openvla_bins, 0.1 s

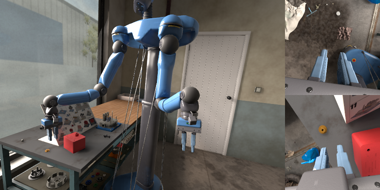R -545 258 816, -7 98 17, 56 -10 82, 21. L 195 224 570, -3 100 0, -92 -3 39, 24. Base. Camera 527, 8 -98 -17

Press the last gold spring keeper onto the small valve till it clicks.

122 138 129 128 128 128 57 128 128 128 128 128 128 66 128 128 128
